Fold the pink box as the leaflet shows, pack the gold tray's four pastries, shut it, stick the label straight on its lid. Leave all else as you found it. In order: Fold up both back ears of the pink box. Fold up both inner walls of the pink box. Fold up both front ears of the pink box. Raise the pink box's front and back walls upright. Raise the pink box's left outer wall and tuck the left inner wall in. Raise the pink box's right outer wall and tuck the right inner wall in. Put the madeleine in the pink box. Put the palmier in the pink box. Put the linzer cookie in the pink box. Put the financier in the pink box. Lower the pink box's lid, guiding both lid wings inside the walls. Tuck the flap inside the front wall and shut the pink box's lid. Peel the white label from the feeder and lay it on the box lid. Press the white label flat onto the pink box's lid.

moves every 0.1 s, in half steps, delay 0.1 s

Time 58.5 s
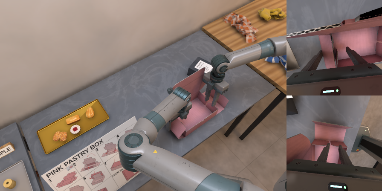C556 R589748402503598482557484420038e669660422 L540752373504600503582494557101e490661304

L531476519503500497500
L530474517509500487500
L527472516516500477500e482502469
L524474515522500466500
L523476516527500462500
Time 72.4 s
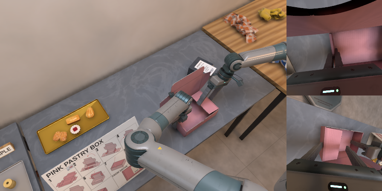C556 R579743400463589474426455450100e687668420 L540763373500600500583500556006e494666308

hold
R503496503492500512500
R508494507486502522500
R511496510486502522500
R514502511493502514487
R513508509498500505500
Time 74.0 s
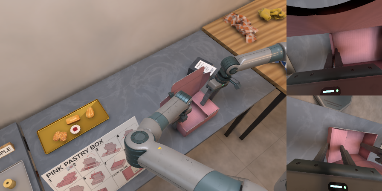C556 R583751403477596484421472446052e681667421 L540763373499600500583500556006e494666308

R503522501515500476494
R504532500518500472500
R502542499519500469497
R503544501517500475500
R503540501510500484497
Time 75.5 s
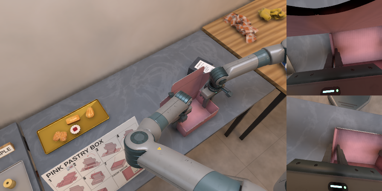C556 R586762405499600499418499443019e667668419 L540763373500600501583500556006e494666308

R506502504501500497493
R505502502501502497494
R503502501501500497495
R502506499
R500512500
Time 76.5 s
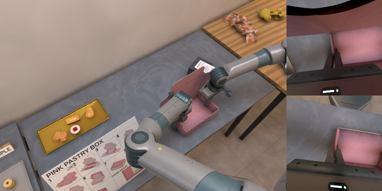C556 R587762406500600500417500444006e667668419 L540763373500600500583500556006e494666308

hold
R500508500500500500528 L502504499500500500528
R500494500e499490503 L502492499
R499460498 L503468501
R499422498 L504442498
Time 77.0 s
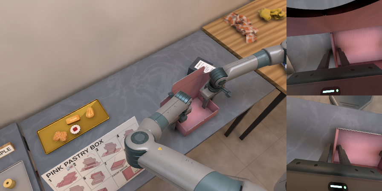C556 R587763406501600500417500444034e667669419 L540763373500600500583500556034e494666308

R503382497 L503406497
R506358499500494500522 L504382494500500500523e485434500
R517364514500468500500 L499366492e480420494
R534390531500438500500 L490364483e479418488
R547422547500410500500 L480370465e469422466
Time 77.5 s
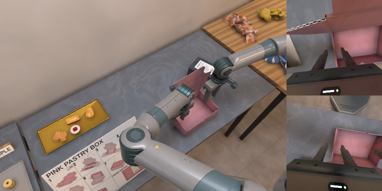C556 R588743407500600500420500440056e669657422 L540747373499600500583500556057e491657307

R553446555499396498500 L469378446
R557460558499388498500 L460386430
R557466558499386498500e556470503 L456388421
R558468560500384500500e555472501 L452392418
R559470559500384500500e553470500 L455394419
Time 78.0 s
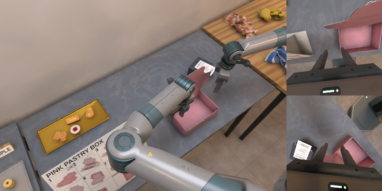C556 R598730419500600500481500402056e683646424 L533721362500600501583500557057e482640292

R560468561500384500500 L461408432
R559470559502384499500 L468426444
R558468561502384499500 L482454464
R557470558500388500500 L491476480
R550474552500402500500e541486494
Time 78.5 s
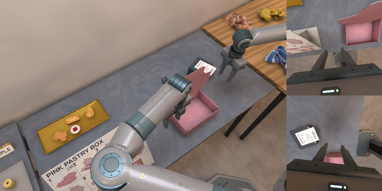C556 R608725429500600500549500413056e692643424 L526706351500600501583500556057e478633281

R540480541500422500500e527484497
R527486525500448500500e516492497
Re506494499
hold
hold
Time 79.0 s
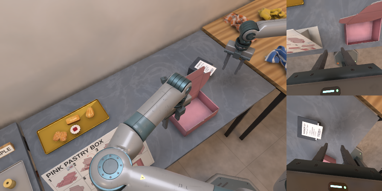C556 R616721437500600499585500447056e699640423 L526705350500600500583500556057e478633280

hold
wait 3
R501498497 L500498496
R500496496
hold
hold
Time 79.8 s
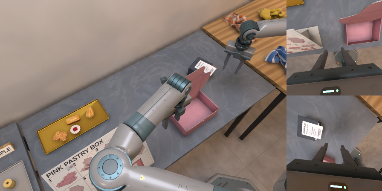C556 R616721437500600500586500448056e699640423 L526705350500600500583500556057e478633280

R501498497
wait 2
B500503498
B502511490
B505523479
B508536469
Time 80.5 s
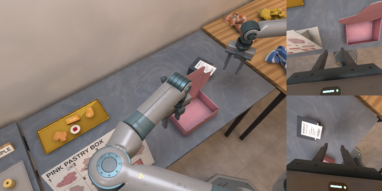C556 R617721437500600500585500447056e699640422 L526705351499600500584501555057e477633281

R494498496502500499500 B510547460
B512555453
B514561447
B515564444
R502498499 B516564442
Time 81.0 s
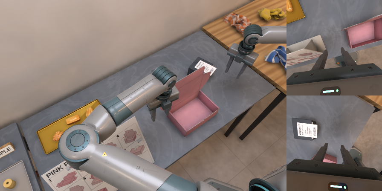C556 R618721429500600500575500434056e697640403 L513705360500600500591500541057e456633297

B516562444
B514559447
B512553453
B510544461
B507533471
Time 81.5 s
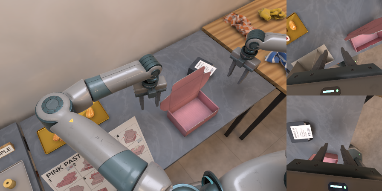C556 R618721421500600500560500420056e690640376 L501705374500600500598500521057e432633327

B504521482
B502508492
hold
hold
hold
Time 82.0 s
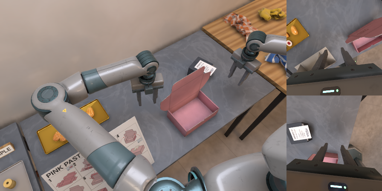C556 R619721419500600500557500418056e689640373 L501705376500600500598500518057e429633332

hold
hold
hold
hold
hold
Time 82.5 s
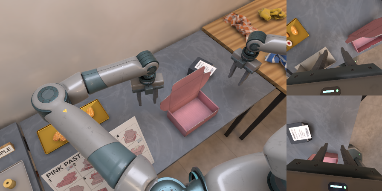C556 R618721419500600500557500418056e688640373 L501705376500600500598500518057e429633332

L475506503
L445516509500498500500
L403530519500496500500
L374540526500494500500
L356548530500492500500
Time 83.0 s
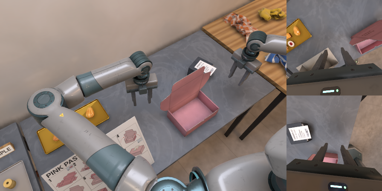C556 R619721419500600500557500418056e689640373 L492708379500600500598500519057e426634328

L348552533500492500500e458524436
L348556533
L349560535
L352564536503498501500
L352568536
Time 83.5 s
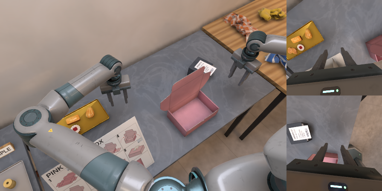C556 R618721419500600500557500418056e689640373 L463719385501600499597500523057e417640315

L354570537e493530484
L354570537e500528500
L355570539e507528510
L359572537e513534523
L372584533
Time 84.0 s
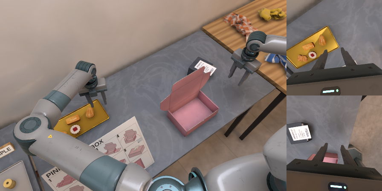C556 R618721419500600500557500418056e689640373 L434733393501600499597499523057e415645312

L392598529
L429592519
L463572510
L488544503
hold
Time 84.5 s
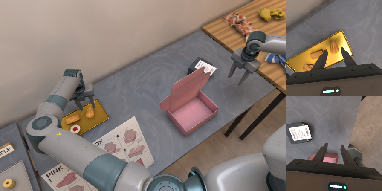C556 R618721419500600500557500418056e689640373 L417750397501600500597499523057e419654316

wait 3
L502498499
hold
hold
L502496499
hold
hold
L504508500500506500500
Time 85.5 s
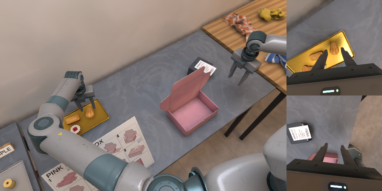C556 R618721419500600500557500418056e689640373 L417751398500600500597500523057e419655316

L505520502500512500500
L505532502
L503538501
L502542499
L501542497
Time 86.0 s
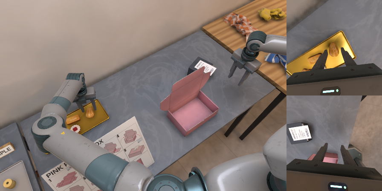C556 R618721419500600500557500418056e689640373 L418756398500600500598500518057e420658318

L504536498
L501524497e513512518
hold
L501504497
hold
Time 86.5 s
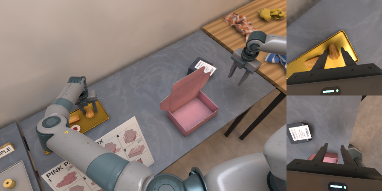C556 R618721419500600500557500418056e689640373 L418762398500600500598500518057e422661319

L501498497500502500497
L501498497500502500496
hold
L502498499500500500497
hold
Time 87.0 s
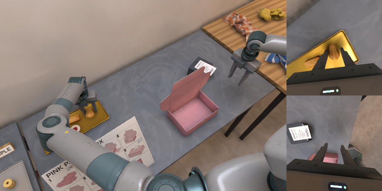C556 R618721419500600500557500418056e689640373 L418763398500600500598500517050e422661320

L501496497500500500497
L501496497
L501496497501500502497
hold
hold
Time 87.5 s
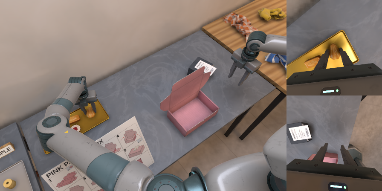C556 R618721419500600500557500418056e689640373 L418763398500600500598500518045e422661320

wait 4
L501498497500500500497
L501498497500500500496
L501498497500500500509
L502498499500500500497
hold
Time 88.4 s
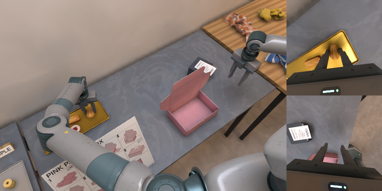C556 R618721419500600500557500418056e689640373 L418763398500600500598500518043e422660319

hold
L501498497500500500496
L501498497500500500509
L501498497500500500497
L501496497500500500509
hold
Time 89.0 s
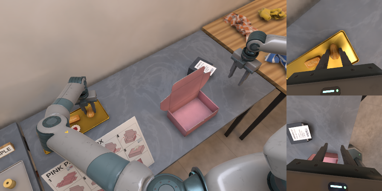C556 R618721419500600500557500418056e689640373 L418763398500600500598500518041e422661320

L501496497500500500509
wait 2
L502494499
L501488497
L501474497
L501456497
L502434499
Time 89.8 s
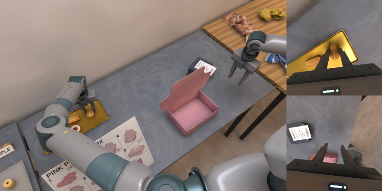C556 R618721419500600500557500418056e689640373 L418760398500600500598500518041e421659319

L502424499
L504442498
L501464497
hold
hold
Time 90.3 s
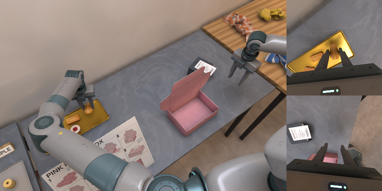C556 R618721419500600500557500418056e689640373 L418750398500600500598500518041e419655317

hold
L504468498
L514438496500498500500
L547414488500494500500e487456486
L586408477500490500500
L621416467500488500500
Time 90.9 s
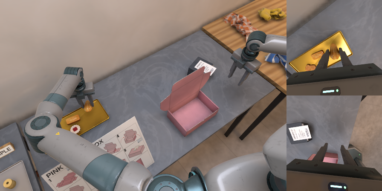C556 R618721419500600500557500418056e689640373 L419743398500600500598500519041e418652315

L639424463499486498500
L648430459497484499500
L650434458497484499500e506474513
Re495502502 L653434459499484498500e511470524
L655434459499484498500
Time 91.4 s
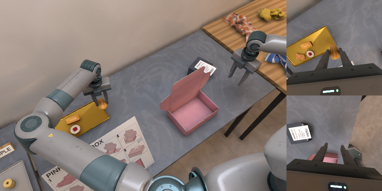C556 R618721419500600500557500418056e689640373 L445729392499600500596501528041e416645313

L654436457499484498500
L654436457497484499500
L653438455497484499500
L653442451499484498500e541476562
L653448446499484498500e545476565
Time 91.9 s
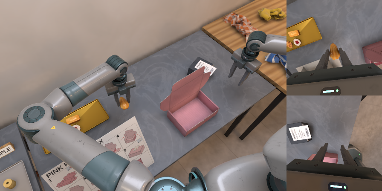C556 R618721419500600500557500418056e689640373 L474716384499600500592500538041e420639319

L654452442499484498500e554472572
L653458440499482498500
L654466442499482498500
L656482452499484498500
L659504463499486498500
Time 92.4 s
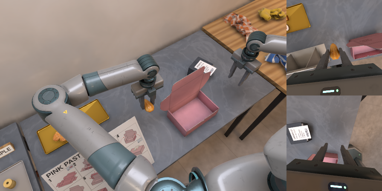C556 R618721419500600500557500418056e688640373 L504707374500600500587500549041e430634333

L661526478499488498500
L661540491499488498500e632522603
L657550512
L650554531
L643558549
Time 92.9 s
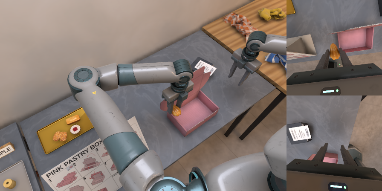C556 R619721419500600500557500418056e688639373 L535712371500600499583501556041e452636353

L638560563502498499500
L635560571
L634564573e642548543
L627570572e640550533
L616578566e629552523
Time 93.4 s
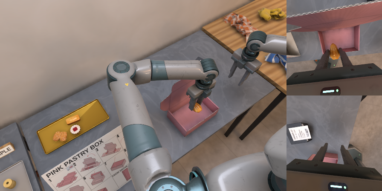C556 R619721419500600500557500418056e689639373 L562724382499600499582501557041e480645366

L581582547
L545578528
L516574510
L502570504
L500574500
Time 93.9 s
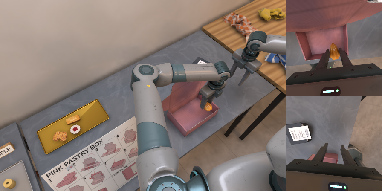C556 R619721419500600500557500418056e688639373 L578739391499600499582501557041e498655369

L501580502
L503588503e520552491
L503586503
L503572501
L502554499
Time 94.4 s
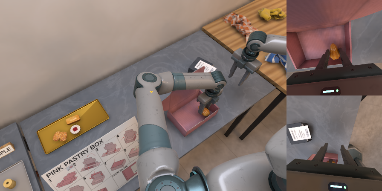C556 R619721419500600500557500418056e688639373 L579757392500600499582501557041e502666367

L499534498
L499520498502500499512
L499510498
hold
L499500498500500500500
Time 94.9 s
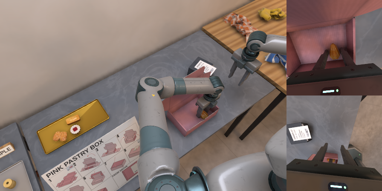C556 R619721419500600500557500418056e688639373 L579763392500600500582500557053e502669366

hold
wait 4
L495498498
hold
hold
hold
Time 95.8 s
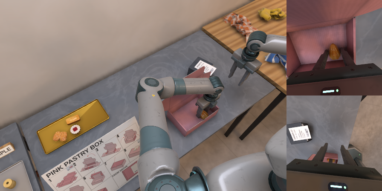C556 R619721419500600500557500418056e688639373 L579763392500600500582500557053e502670366

hold
L498468496
L497434497
L496386495e482434515
L489356490e474414516
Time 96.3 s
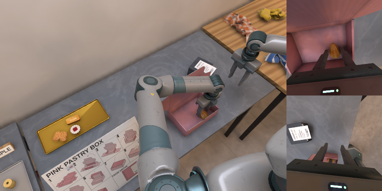C556 R619721419500600500557500418056e688639373 L579758392500600500582500557053e501668366

L465344476503500503500e453400512
L434352460507500506537e425400503
L401374442510500508500e407408494
L378396428514500511500
L363410419517500512500
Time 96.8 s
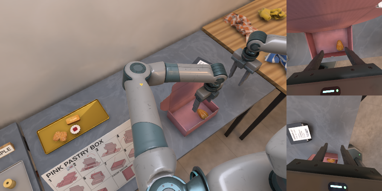C556 R619721419500600500557500418056e688639373 L569731386497600505582500557090e490649368

L357416417517500512500
L353420422514502511500
L348422430512504512500e372430444
L339428450509508509500e361434427
L333436470505512506500
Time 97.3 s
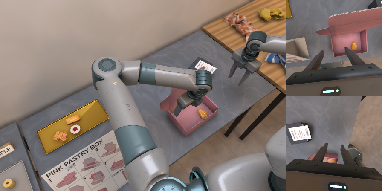C556 R619721419500600500557500418056e689639373 L541715372491598516583499556090e467636361

L327450491502516504500
L323464507499518503500
L325488526499522503500
L330512542500524500500e374516371
L334530551500526500500e391522376
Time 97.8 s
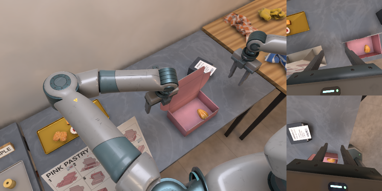C556 R618721419500600500557500418056e689639373 L508707373491598518589500545090e436629339

L332540552501526502500
L332544536501526502500
L329546516501524502500
L328546492501522502500
L326546475503520501500e440528367
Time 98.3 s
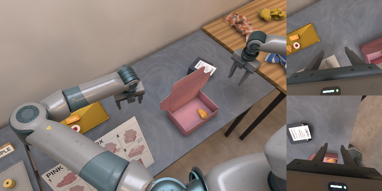C556 R618721419500600500557500418056e689639373 L472716380495598519596500528090e414635310

L329546466501518502500e446524366
L329544461501518502500e458520374
L331544460501516502500e468518385
L331544460501516502500e475516395
L331546460501518502500e482514407
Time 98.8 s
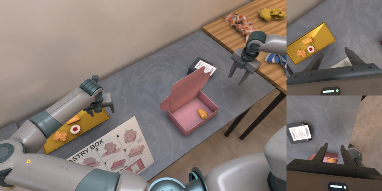C556 R618721419500600500557500418056e688639373 L442724374497598520598499518090e407639289

L331546460501518502500e488514420
L331544460501518502500e491512436
L331544460501518502500e495510450
L332544459501518502500
L335546460501516502500
